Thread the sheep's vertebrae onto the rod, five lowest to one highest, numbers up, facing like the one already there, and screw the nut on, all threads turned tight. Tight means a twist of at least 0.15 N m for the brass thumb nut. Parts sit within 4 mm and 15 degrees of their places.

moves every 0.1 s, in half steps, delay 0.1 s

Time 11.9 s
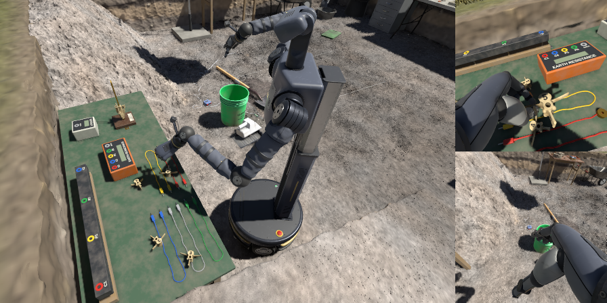C546 R506670627455589501501500600096t515488623i521606624m504606625r487607622l472604602e606616616 L424735470477590537585500553000t515459623i516444624m507455563r490458556l478459551e519714418

B500500423
B500500427
B500500431
B500500437
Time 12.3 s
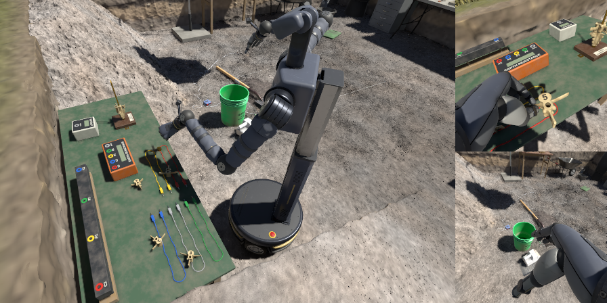C546 R544670642456589513527500596096t515488623i521606624m504606625r487607622l472604602e641616604 L425735511487590541596500529000t515459623i516444624m507455563r490458556l478459551e502714439

L501498497 B500500444
R497500499 B500500451
L498500496 B500500458
B500500466
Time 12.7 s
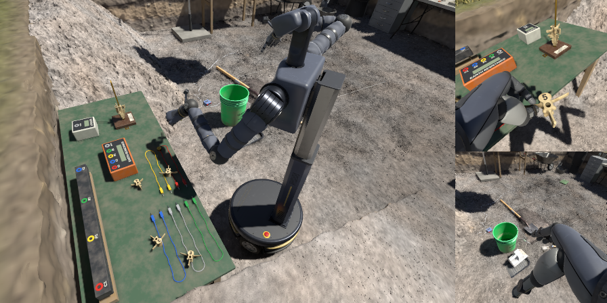C546 R569671647459589519542500591096t515488623i521606624m504606625r487607622l472604602e658616595 L431734536494590543599500513000t515459623i516444624m507455563r490458556l478459551e496714452

B500500476
L499500498 B500500485
R497500499 L498500496 B500500493
B505500498
